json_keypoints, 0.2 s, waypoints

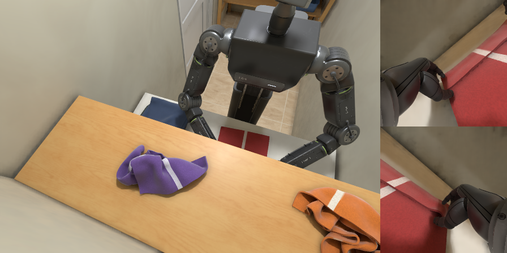R 540 -44 24, 31 9 -95, 95 5 31, 23, tips 13 15 104, 13 64 105, 5 37 60, -8 34 54, -18 33 49. L 511 185 23, 32 -7 -95, -95 0 -32, 22, tips 13 -16 105, 13 -64 105, 5 -36 62, -8 -33 55, -18 -33 48. Base. Camera 686 -35 1009, -41 -22 -89, -37 93 -6
{"right": {"points": [503.1, -54.3, 137.2, 519.7, -45.0, 16.8, 560.6, -42.9, 30.3], "thumb": [12.5, 14.7, 103.9], "index": [12.6, 63.9, 105.0], "middle": [5.4, 36.7, 59.6], "ring": [-8.0, 34.1, 54.1], "little": [-17.9, 32.7, 49.1]}, "left": {"points": [472.7, 193.5, 136.8, 490.8, 184.7, 16.6, 530.5, 184.7, 29.9], "thumb": [12.6, -15.9, 104.5], "index": [12.6, -64.4, 105.0], "middle": [5.2, -36.3, 62.1], "ring": [-8.0, -33.5, 54.7], "little": [-18.3, -33.2, 47.8]}, "base": [0.0, 0.0, 0.000]}

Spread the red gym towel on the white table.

{"right": {"points": [527.8, -52.7, 139.2, 518.7, -44.8, 18.0, 560.2, -42.0, 22.3], "thumb": [12.6, 15.2, 104.2], "index": [12.6, 61.9, 105.0], "middle": [5.4, 36.6, 62.3], "ring": [-8.1, 34.1, 54.5], "little": [-17.6, 32.9, 49.1]}, "left": {"points": [499.3, 193.9, 139.8, 490.6, 185.0, 18.6, 532.2, 184.3, 22.9], "thumb": [12.6, -15.2, 104.3], "index": [12.6, -62.3, 105.0], "middle": [5.2, -36.4, 61.9], "ring": [-8.0, -33.4, 55.6], "little": [-17.3, -33.2, 49.8]}, "base": [0.2, 0.0, 0.000]}
